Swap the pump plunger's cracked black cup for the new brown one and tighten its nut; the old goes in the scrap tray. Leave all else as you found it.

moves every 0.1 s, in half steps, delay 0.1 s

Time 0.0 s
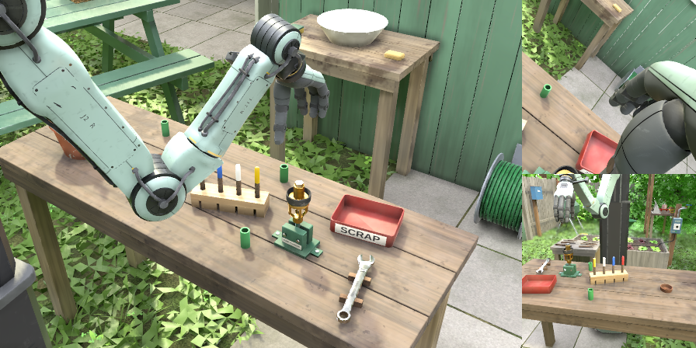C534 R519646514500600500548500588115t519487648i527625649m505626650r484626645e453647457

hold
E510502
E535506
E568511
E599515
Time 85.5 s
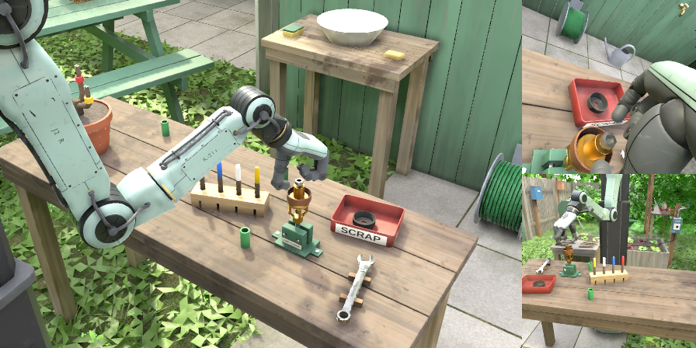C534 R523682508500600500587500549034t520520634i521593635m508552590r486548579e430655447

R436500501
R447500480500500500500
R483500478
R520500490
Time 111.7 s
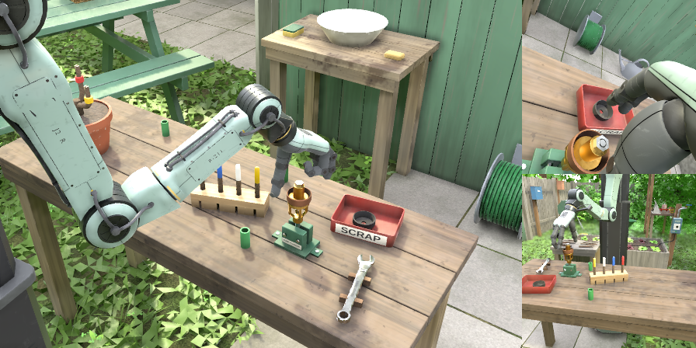C534 R524680508500600500583500556115t520487648i531624650m508625650r486548579e432655447

R514494479500514500500t500508501i500494500m500492499
R524494469500524500500t500511501i500492500m500489500
R531498462502530499500t500511500i500493499m500489500
R533504458500532497500t500510500i500492499m500489500
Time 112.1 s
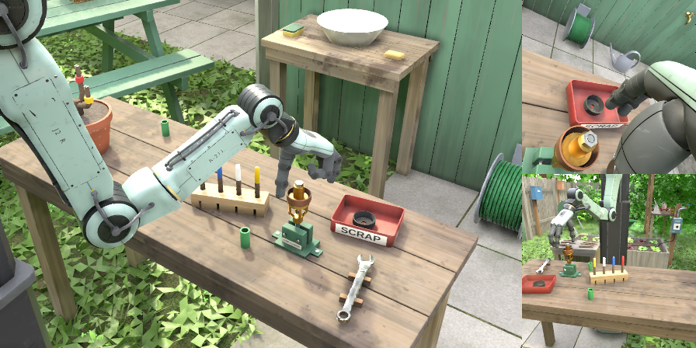C534 R527679504500600500588500547102t520495649i531616651m508618650r486548579e432654447

R534510455499534498500t500510500i500491500m500489500
R535516454499534498500t500511500i500490500m500489500
R536524455499534498500t500511500i500490500m500489500
R534534455499534498500t500510500i500489500m500489500
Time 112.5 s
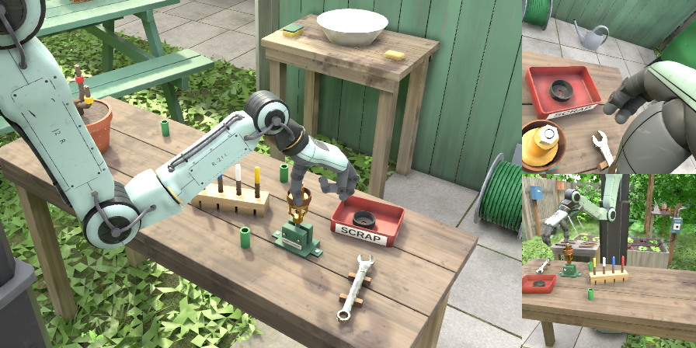C534 R535681494501600501597499523077t520508649i531605650m508603650r486548579e433654447

R534542455500534497500t500509500i500489500m500489500
R534550455500534497500t500509500i500489500m500489500
R535558456499534498500t500509500i500489500m500490500
R536568455499534498500t500509500i500489500m500495500
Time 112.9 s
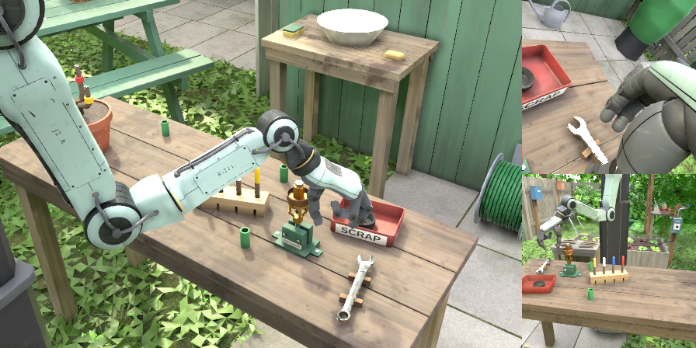C534 R542690484502600501600498496050t520520649i531591650m508589650r486548579e434654446

R535574456499532498500t500509500i500494500m500495500
R532576459498530497500t500503500i500496500m500496500
R527574462498528497500m500499500
R520556473499520498500t500503499i500497499m500498499
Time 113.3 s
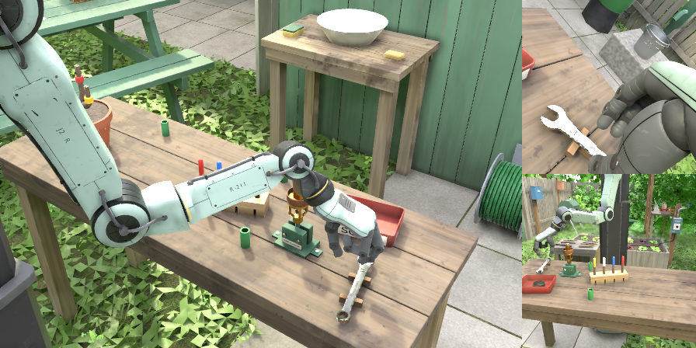C534 R550706474502600499596497472032t520530649i531581650m508582650r486548579e438653447

R514536485499514498500t500502500i500500499m500499500
R505518494t500502500i500499500m500499500
Rt500504499i500498500m500498500r500500498
R500500500t500501500i500501500m499500500r500500501
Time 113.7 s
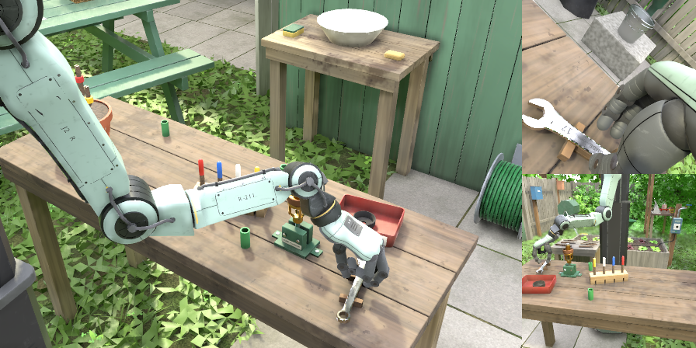C534 R553715469503600498592497461029t520532649i531579650m508580650r486548579e442652448

Rm500501500r500500501
R500502500m500501500
R499514498t500499500
R496528498502500499500
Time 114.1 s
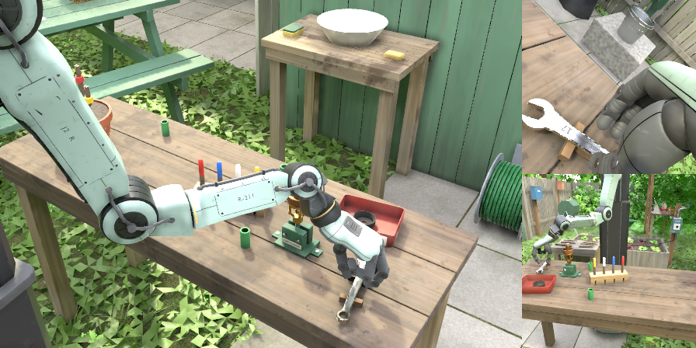C534 R553715469503600498592496461028t520533649i531580650m508580650r486548580e441652448

R496530498
R499524498
R499514498
hold
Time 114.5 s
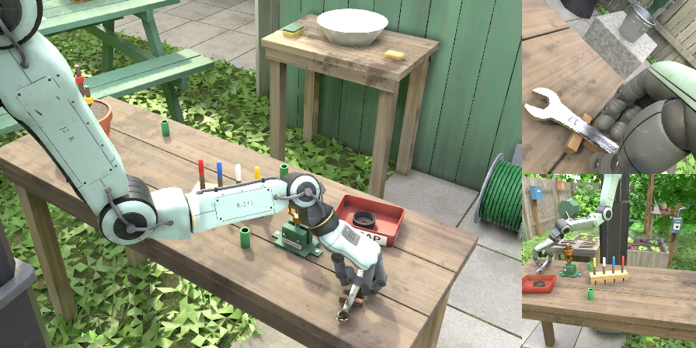C534 R553721469504600499592496461029t520532649i531580650m508580650r486548580e441652447

hold
Rt500501500m500499500
Rt500505500i500496500m500495500
hold
Rt500504500m500495500
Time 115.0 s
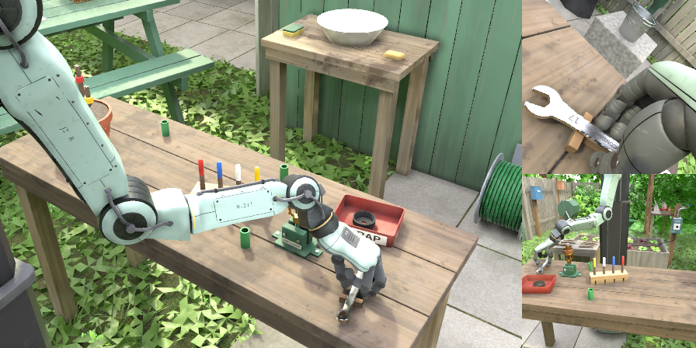C534 R553721469504600499592496461022t520536649i531577650m508576650r486548580e441652447

Rt500504500i500496500m500495500
Rm500495500
Rt500504500i500496500m500499500
Rt500499500i500496500m500501500
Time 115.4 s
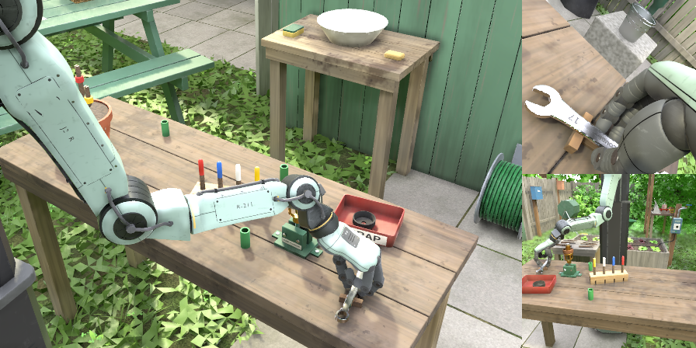C534 R553721469504600499592496461016t520538649i531574650m508572650r486548580e441652447

Rt500503499i500499500m500498499
Rt500509497i499497499m500494498r500500497
Rt501515496i499495498m500492497r500500496
Rt501515496i499494498
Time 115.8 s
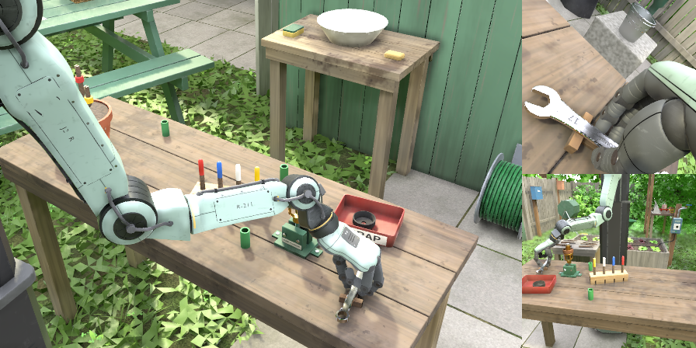C534 R553721469504600499592496461014t520539648i530573650m508572650r486548578e441652447

Rm499493497r500500496
Ri499494498m499492497
Rr500500497
Rr500501497
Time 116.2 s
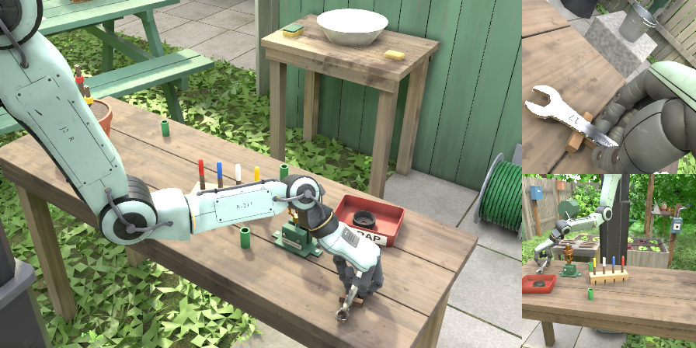C534 R553722469504600499592496461013t520540648i530573650m508571650r486549574e441652447

hold
Rr500501497
hold
Rr500501497
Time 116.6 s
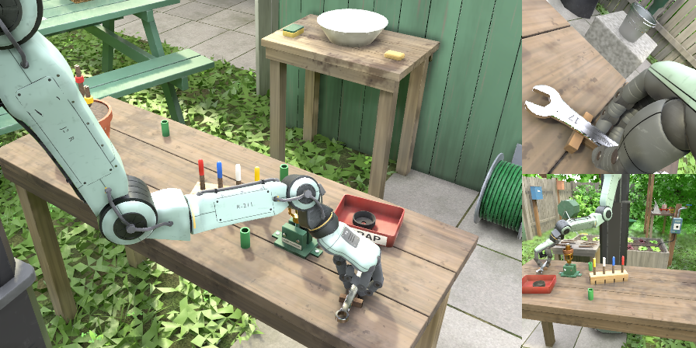C534 R553721469504600499592496461013t520540648i530573650m508571650r486550570e441652447

hold
hold
R501478502r500501499
R501454504500496500500
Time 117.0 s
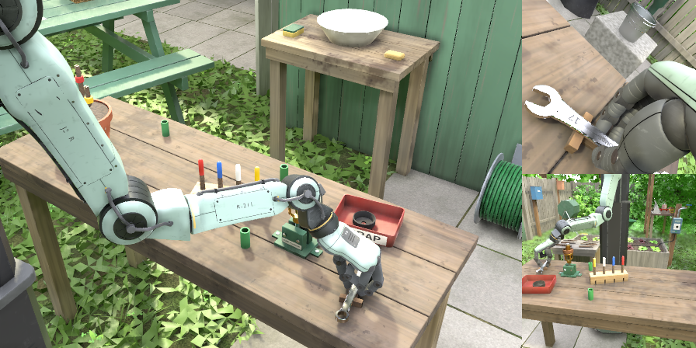C534 R553721469504600499592496461013t520540648i530573650m508571650r486551568e441652447

R503436520500480500500
R505426536501462502500
R509424548501448502500
R510430557500440500500
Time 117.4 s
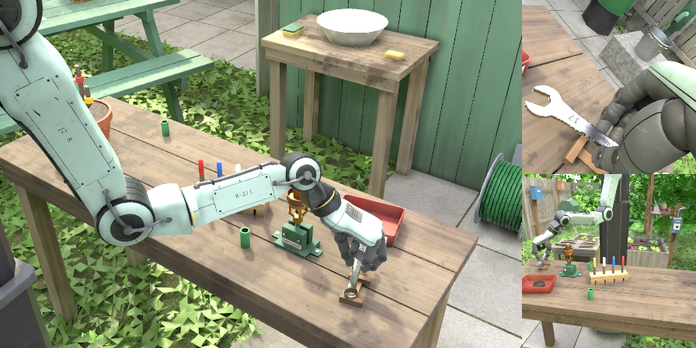C534 R554706475503600500598497481013t520540648i530573650m508571650r486551567e440653447

R511432562500436500500
R512432563500434500500
R510434563501432502500
R507436562501430502500
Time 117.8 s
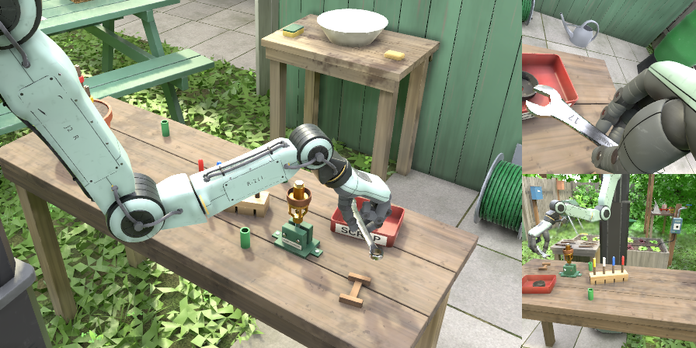C534 R556692488503600500596497529013t520540648i530573650m508571650r486551567e445651448

R506442561501430502500
R503448560501430502500
R499458558501432502500
R495464556501432502500
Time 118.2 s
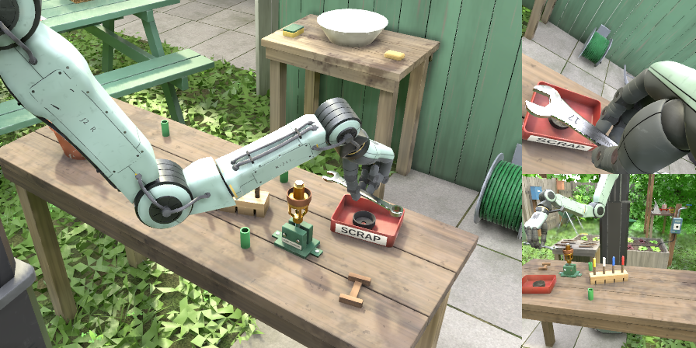C534 R557680502502600501567498574013t520540648i530573650m508571650r486551567e457646450

R491472554501430502500
R487478552501430502500
R483488550500432503500
R480494550498432501500
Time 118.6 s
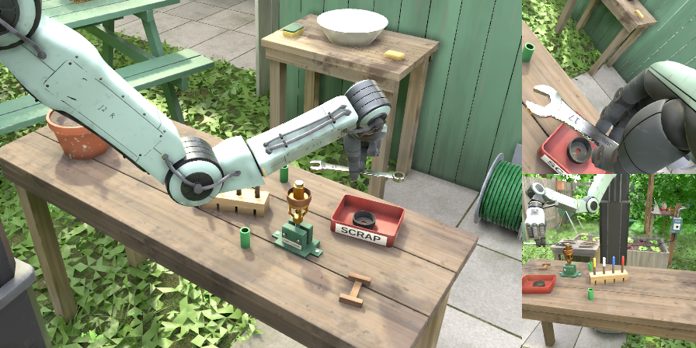C534 R554674513501600502520498598013t520540648i530573650m508571650r486551567e471637455

R476500548500430500500
R474504545501432502500
R474506542501436502500
R476506538500442500500
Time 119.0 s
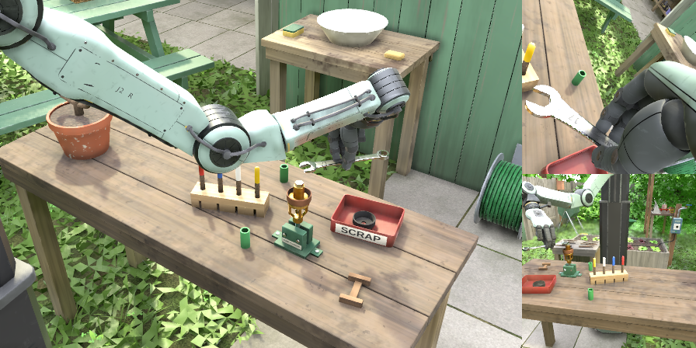C534 R549675524500600501468499595013t520540648i530573650m508571650r486551567e482626463

R478506534498446501500
R480506530498452501500
R483510518499464498500
R486520501499482498500
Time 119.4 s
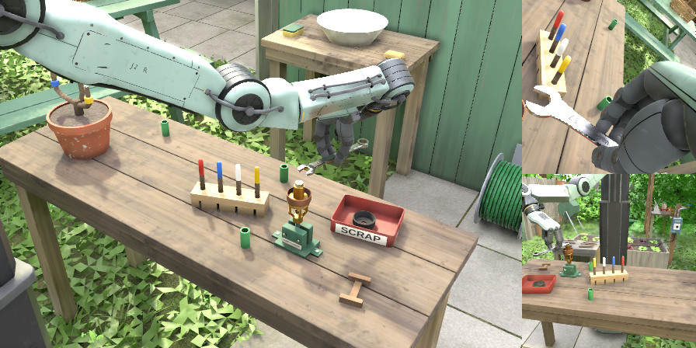C534 R544677531500600500434499575013t520540648i530573650m508571650r486551567e491611473

R490520493500492500500
R495508494
hold
hold
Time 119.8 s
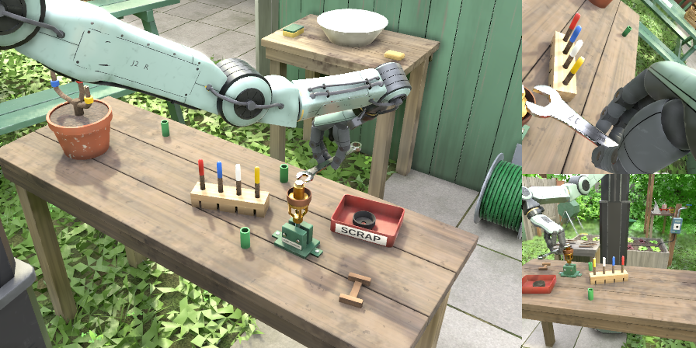C534 R542680530500600500429500571013t520540648i530573650m508571650r486551567e492609475

hold
R498500497498502501500
R498502494
R497502492498502501500
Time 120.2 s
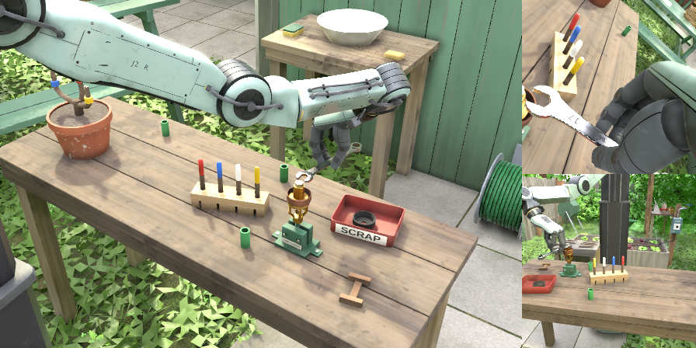C534 R542680530499600500430500571013t520540648i530573650m508571650r486551567e491609475

R494500489
R493498488
R492498489
R490500487
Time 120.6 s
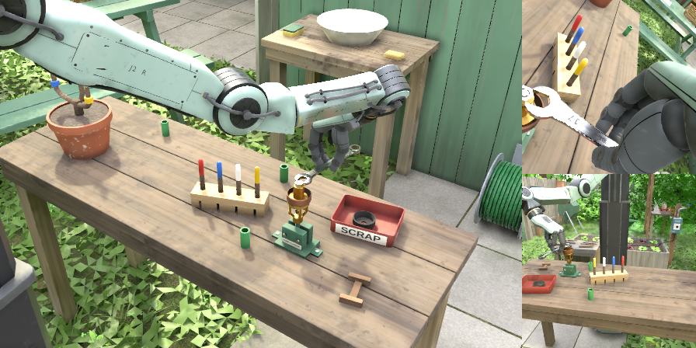C534 R541681527499600499431500572013t520540648i530573650m508571650r486551567e490613473

R490500487
R490500487
R492500489
R495500494
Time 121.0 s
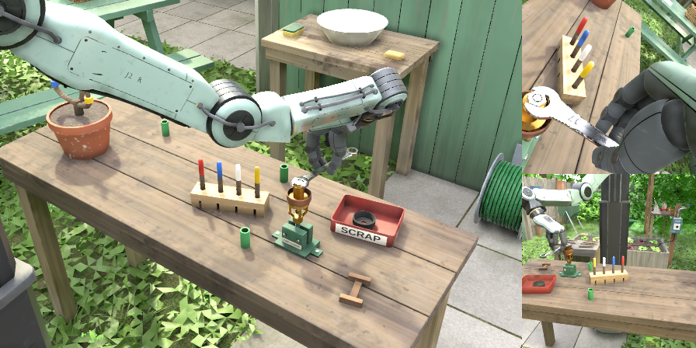C534 R539681524499600499431500572013t520540648i530572649m508571650r486551567e487618470

hold
hold
R505498494501512502500t501512497i500496499m500494498
R511498484503522500500t501510497m500495498
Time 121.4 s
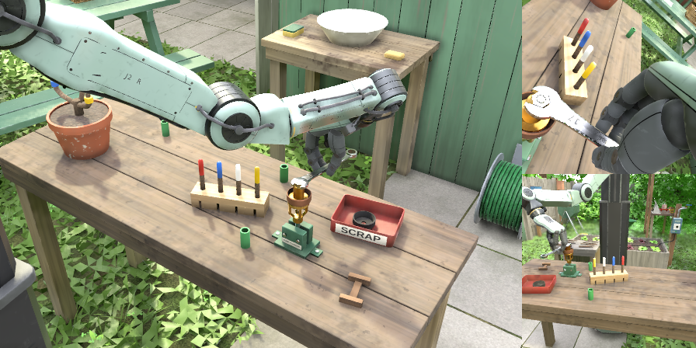C534 R539681524499600499433500574013t519540649i530573650m508572650r486551567e486619469

R513500480504526499500t501509497i500497499
R513500478502528499500t501506498
R516500475502530499500t501503499i499495499
R518500471502530499500t501501500m499490496
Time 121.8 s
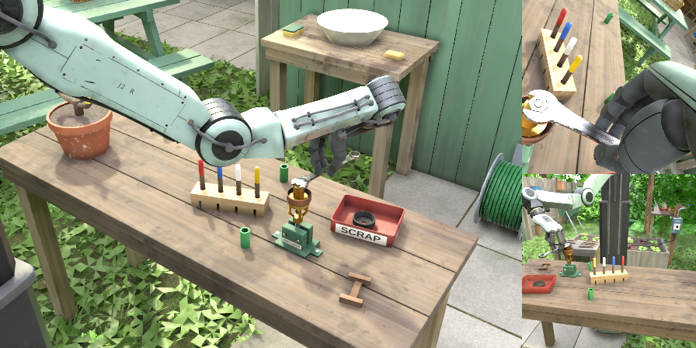C534 R541681522499600502447498585014t519544647i531576650m509578652r486551567e483624465

R521500464502532499500i499494498
R514500469502530499500
R512500469499530498500t500501500m499490496r500500501
R506500475499528498500m499491497
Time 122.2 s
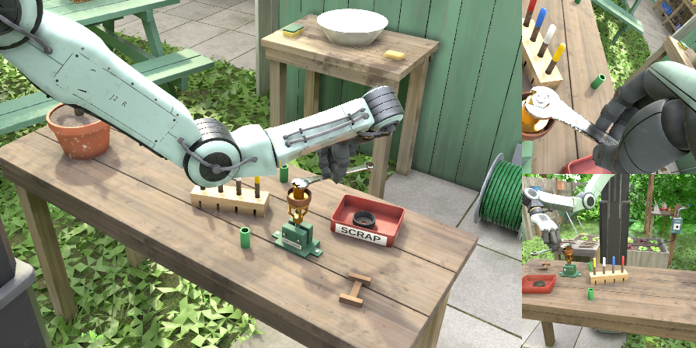C534 R544681516500600503468497595014t520542648i531576650m509576651r486551567e478631459

R504500479502522499500
R504500479502516499500
R504500485500510500500
hold
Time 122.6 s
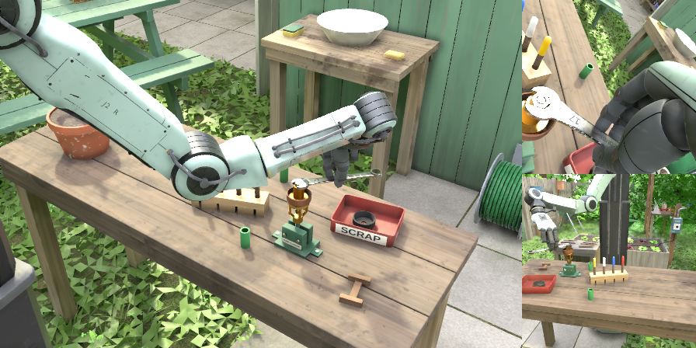C534 R545681513501600504482496598014t520542648i531575650m508576651r486551568e474635456

Rr500500501
hold
R501500494m500492496
R502500486498512501500
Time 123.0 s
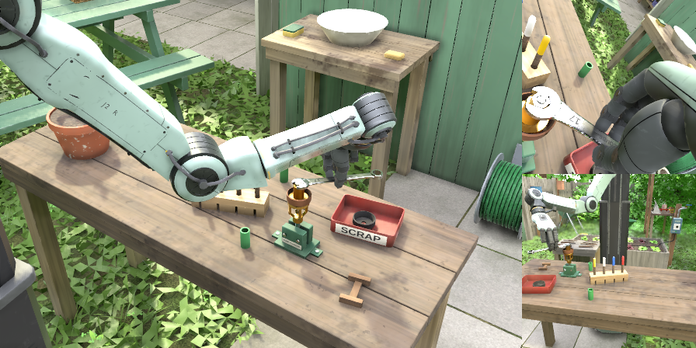C534 R545681513501600504483497599014t520542648i531575650m508575651r486551569e473636456

R503500478498524501500
R501500472498530501500t501502499m499492497
R500500470500530500500
R498500471500530497500
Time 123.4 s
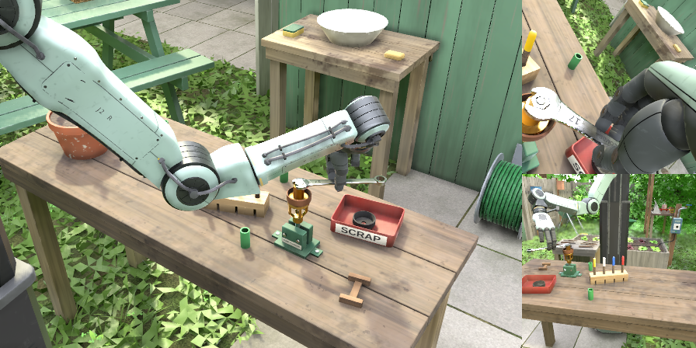C534 R545681509501600503501497600014t520541648i531575650m508575651r486551569e469639453

R497500472500530497500
R494500472500530500500
R494500472500530500500
R494502469500530500500t500504499i499496499m500493497
